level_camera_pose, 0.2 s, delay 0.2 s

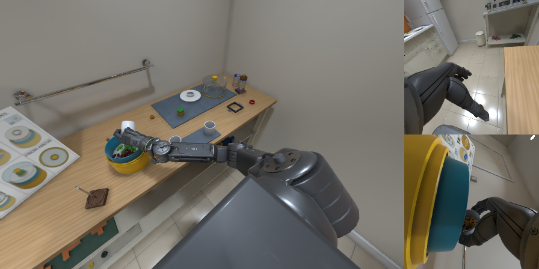R -321 437 394, -52 23 82, -80 -47 -38, 50, tips 12 7 105, 20 70 105, 5 70 105, -9 36 47, -18 35 43. L -460 437 -91, -39 91 15, 24 -5 97, 81, tips 13 10 103, 18 -89 104, 3 -90 105, -11 -90 102, -24 -88 86. Base. Head -40 49. Camera 588, 0 75 66, 100 0 0
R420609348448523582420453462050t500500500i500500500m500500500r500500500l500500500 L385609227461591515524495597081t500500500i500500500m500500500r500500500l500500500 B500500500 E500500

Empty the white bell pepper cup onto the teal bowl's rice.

R419609346447502585421461452036t500522497i499489499m500488498
